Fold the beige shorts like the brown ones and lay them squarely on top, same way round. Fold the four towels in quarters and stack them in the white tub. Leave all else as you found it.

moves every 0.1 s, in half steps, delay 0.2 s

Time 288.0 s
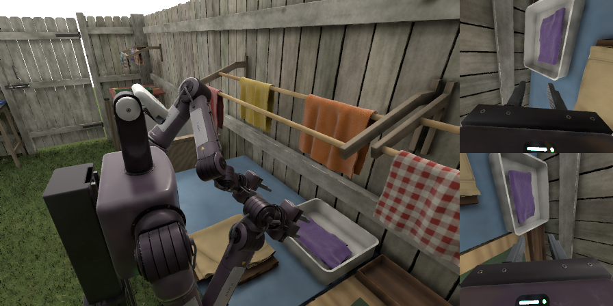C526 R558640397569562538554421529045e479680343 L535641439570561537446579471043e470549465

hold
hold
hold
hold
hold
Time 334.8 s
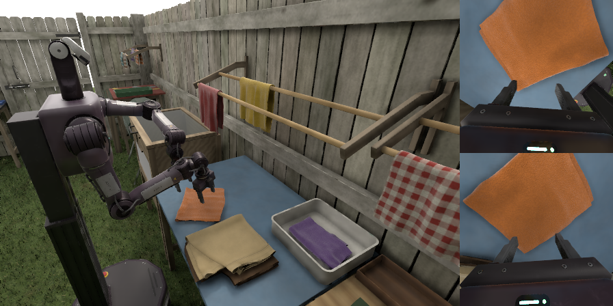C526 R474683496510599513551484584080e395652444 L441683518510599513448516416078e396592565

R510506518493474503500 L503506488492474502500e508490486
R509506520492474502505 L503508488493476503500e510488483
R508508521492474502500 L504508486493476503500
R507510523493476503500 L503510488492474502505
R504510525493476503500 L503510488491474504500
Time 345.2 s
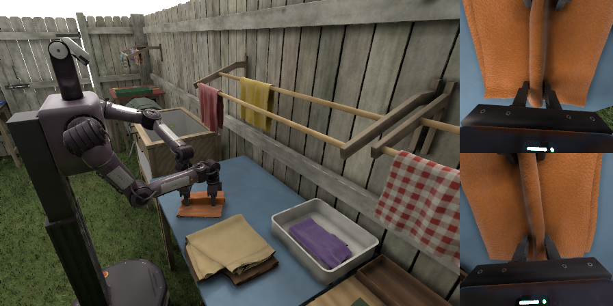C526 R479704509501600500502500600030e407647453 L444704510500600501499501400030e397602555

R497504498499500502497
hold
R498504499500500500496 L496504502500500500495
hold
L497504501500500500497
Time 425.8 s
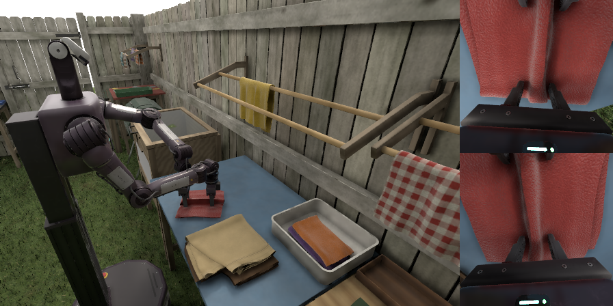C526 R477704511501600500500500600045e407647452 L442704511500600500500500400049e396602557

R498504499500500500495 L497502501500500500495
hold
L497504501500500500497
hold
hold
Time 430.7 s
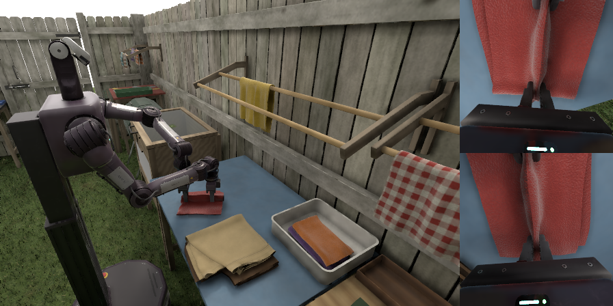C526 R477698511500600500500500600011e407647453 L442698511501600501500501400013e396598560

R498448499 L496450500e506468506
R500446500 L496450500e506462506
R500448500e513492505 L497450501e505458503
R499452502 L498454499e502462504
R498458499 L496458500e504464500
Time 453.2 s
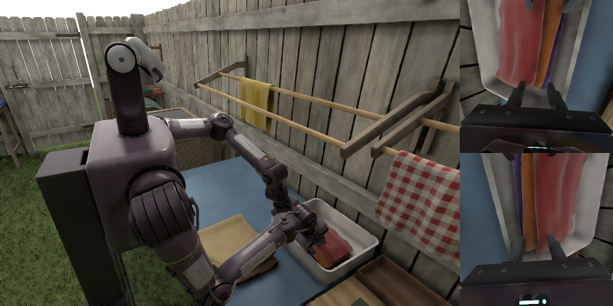C526 R583683417543587523576451542044e487651352 L567681448543587523423549459044e490584479

R488454486503500490500 L479460499504500493500
R489454484506500485500 L479460499507500488500
R490454482509500485500 L480458502509500485500
R492452482509500485503 L480456502509500485500e497478510
R492450482507500483500 L478452506510498483500e494474506
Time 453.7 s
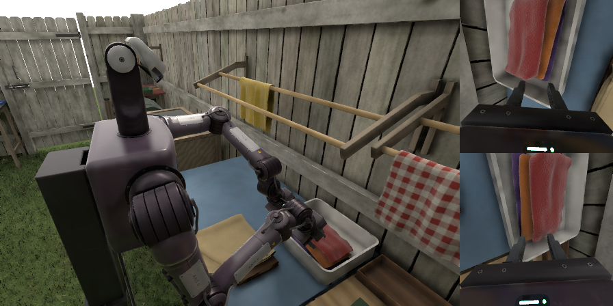C526 R580669412552580528571441538044e482653346 L561669448552581528429559462044e488579483

R493454480507500483500 L480456507507498483500
R495472485 L486472503505500491500
R498490496
hold
hold
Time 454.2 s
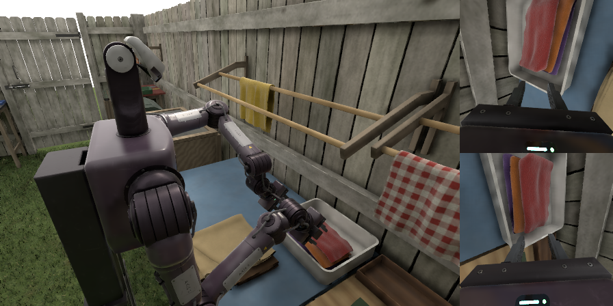C526 R579662409559574532565433536047e478653342 L558662449559574532435567465044e487574485

hold
L496498500
hold
hold
R498498499
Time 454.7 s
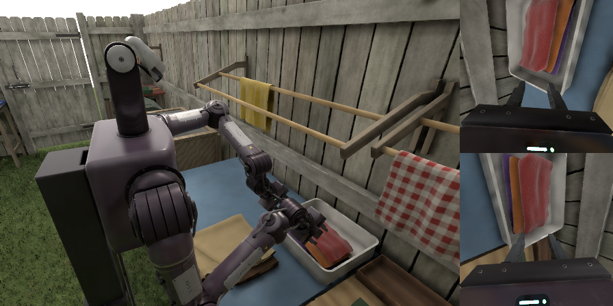C526 R579662409559574532565433536047e478653342 L558662449559574532435567465044e487574485

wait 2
B500502500
B498507501
B496515501
B494524502
B492532503
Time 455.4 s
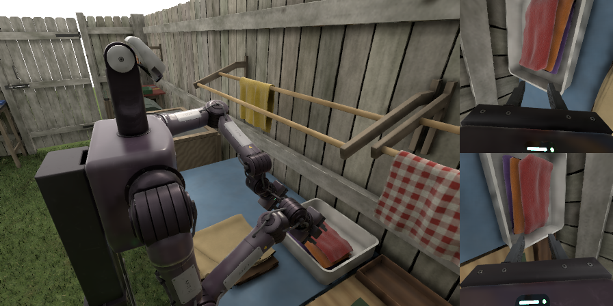C526 R578662411558575532565433536047e476653345 L556662451558575532434567465044e484574488

B490539504
B489545504
B487551505
B486556505
B485559506
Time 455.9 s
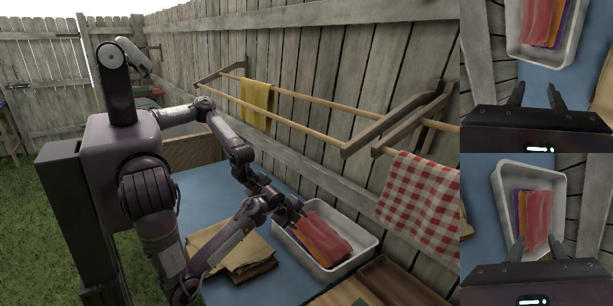C526 R563662432558575533565433537047e463653364 L541662471558574533435567464044e469574507

B484562506
B483565506
B483566506
B483566507
B483565506
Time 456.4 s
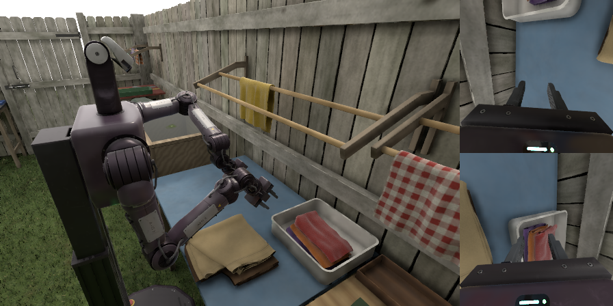C526 R540662463557575534564433539047e441653393 L517662502557574534436567462044e444574535

B484563506
B485560506
B486556505
B487551504
B488546504
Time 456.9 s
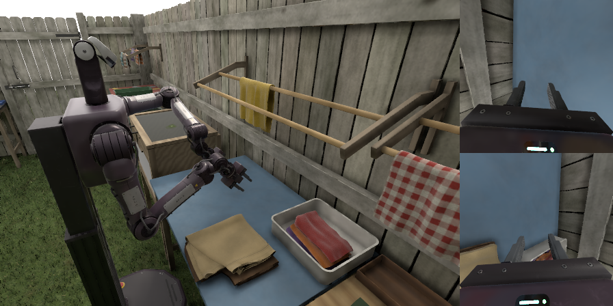C526 R516662494557575535563433540047e419653421 L492662532557574535437567460044e419574563

B490540504
B492533504
B494525503
B495518502
B497510500
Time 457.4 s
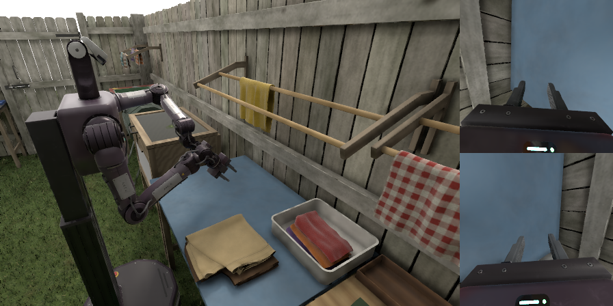C526 R501662512556575536562433541047e406653437 L477662550556574536438567460044e403574580

hold
hold
hold
hold
hold
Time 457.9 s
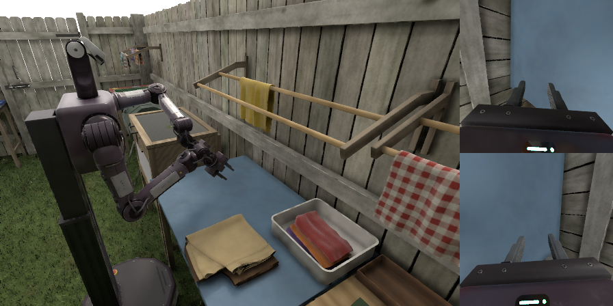C526 R500662513556575536562433541047e404653439 L476662551556574536437567460044e402574582

hold
hold
hold
hold
R498496499 L498496499
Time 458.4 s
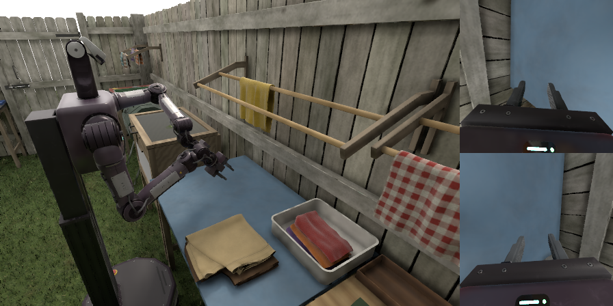C526 R500662513556575536562433541047e404653439 L475662551556574536437567460044e402574582

R497486501e502488504 L498486499e500490500
R497472501e502472504 L497472501e500474500
R498458499e501460505 L496460500e500462500
R497450498e504456505 L497450498e500456500
R496444500e507456504 L498444499e499454502
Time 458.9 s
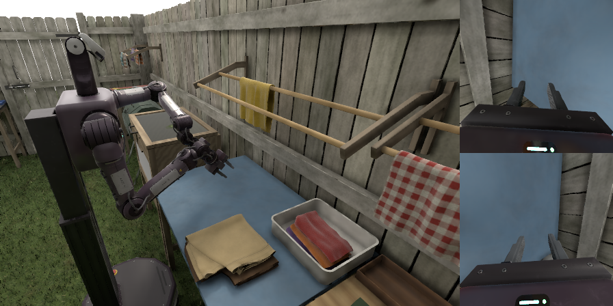C526 R500656513556574536562433541047e404648439 L475656551556574536437567460044e401569582

R498452499e506458506 L497452501e500458500
R500460500e503460507 L497460501e500462500
R497462501e501460505 L498460499e501462498
R497460501e502460504 L498460499e501462498
R497458498e502460504 L497458498e500462500
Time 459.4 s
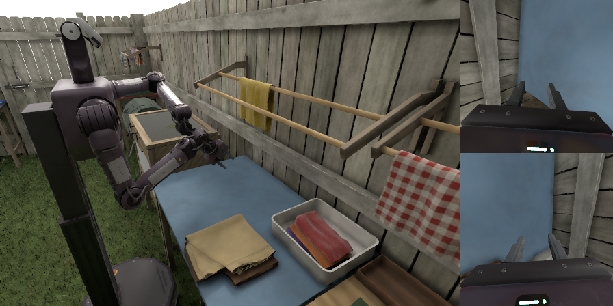C526 R500644513556575536562433541047e405637439 L475644551556574536437567460044e401557582

R498458499e502460504 L497458498e500462500
R498460499e501460505 L498458499e500462500
R498460499e501460505 L497462501e500462500
R497466501e500460504 L497468501e501464498
R497476501e498464503 L498476499e501472498
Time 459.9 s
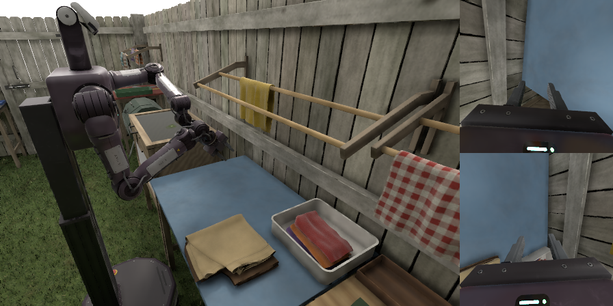C526 R500633513556575536562433541047e405626439 L475633551556574536437567460044e401546582

hold
hold
hold
hold
hold
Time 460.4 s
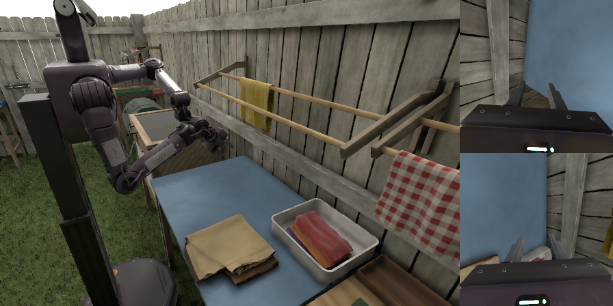C526 R500630513556575536562433541047e404621439 L475630551556574536437567460044e402543582

R492464486503502495500 L493462491503502495504
R488430474505504491504 L491428483505504491507
R484418467506506490500 L492416482506504490500
R488418470506506490506 L492420482506504490509e500448488
R491420476506504490500 L496420484506506490500e500424477
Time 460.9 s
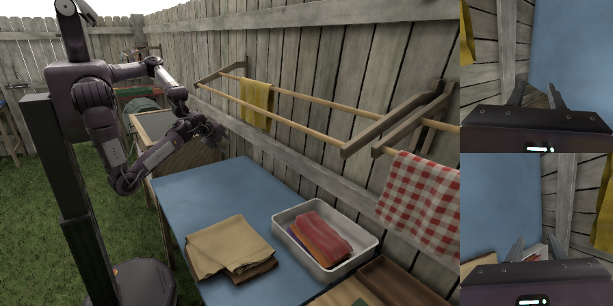C526 R498618509561570537560429537047e405621434 L475618549561570537440571463044e401537582

R495422481506504490509 L499420486506506490505e494412471
R499422483505506491500 L501424487505504491500e489414468
R500422484505506491500 L502424489505504491500e484418465
R503420488506502490500 L503420490506502490500e479426469
R503418490505500491500 L503418490505500491500e478436471
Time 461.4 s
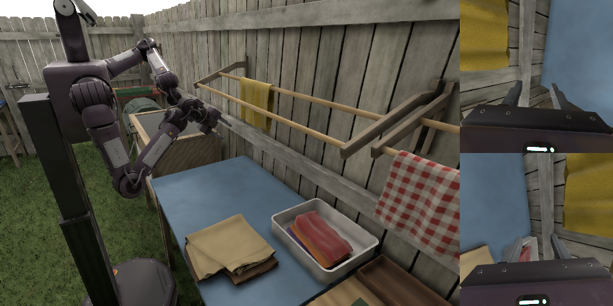C526 R497597503569562537555422530056e414619429 L475597545569562537445578470056e398515574

R505418491504500493500 L504418493504500493500e476444474
R507418492505500491500 L507418492505500491500e471442471
R508418495505500491500 L507418492505500491500e470450475
R506418494505500491500 L507418492505500491503e470456480
R508422495503500490500 L508422495502500492500e472464484
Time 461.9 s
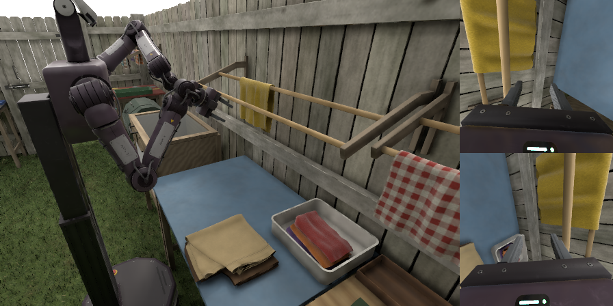C526 R500575501573555540548416526056e423616438 L477575542573555540452584474056e391498566

R507430497503500490500 L507430497502500492500
R507436500504500493500 L507438500505500491500
R508444502504500493503 L508444502504500493500e482480487
R512452507501500498500 L512450507e479482492
R516456512498500503500 L519456511499500502500e486494503
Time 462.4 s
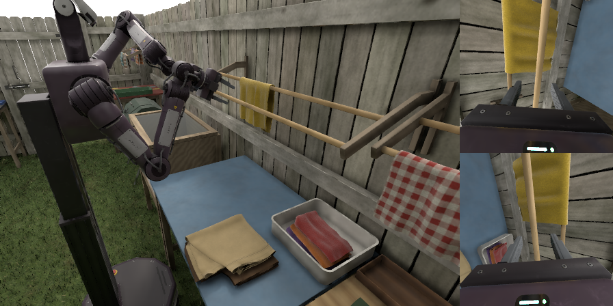C526 R503556500577548542542412523056e433610447 L480557542577548542458588477059e384490563

R528460519497500505500 L530462520497500505500e497502510
R541464524497500505500 L540464526496500507500
R548468529497500505500 L545468529496500507500
R548472529497500505500 L548472529497500505500
R545480527497500505500 L546480525497500505500
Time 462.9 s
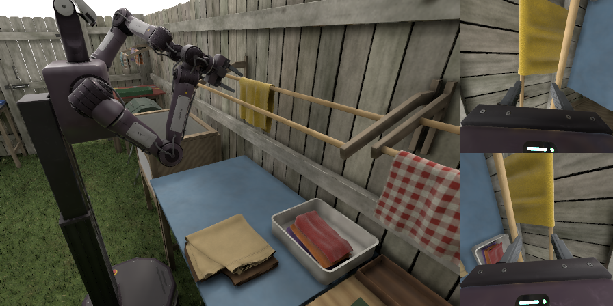C526 R513546505575553541546415525059e444599457 L490546547575553541454585475059e383490564

R540486523497500505500 L541486522497500505500
R534492520496500507500 L534494520496500507500
R531498518495500509500 L531500518495500509500
R531500518495500509500 L529502517494500510500e525514485
R529500517494500510500 L529500517494500510500
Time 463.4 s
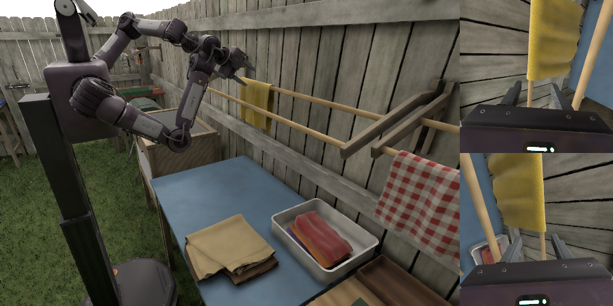C526 R525544512571559538552420529059e450589464 L502544553571559539448581472059e388494562

R528502516494500510500 L528500516494500510500
R525502517496500511500 L526502515494500510500
R523502516496500511500 L523502516494500510500
R520502514495500509500 L520502514495500509500
R511500509497500505500 L511500509497500505500
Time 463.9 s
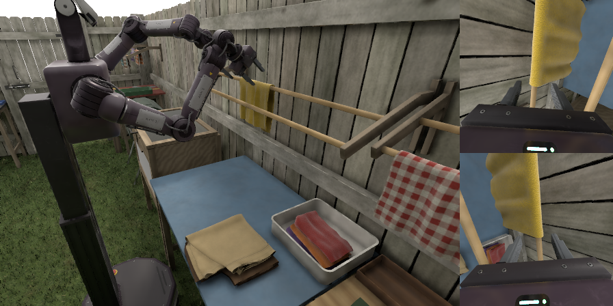C526 R533545517564569535560427533059e454580468 L511545558564569535440573467059e395498557

hold
L493498500
hold
hold
hold
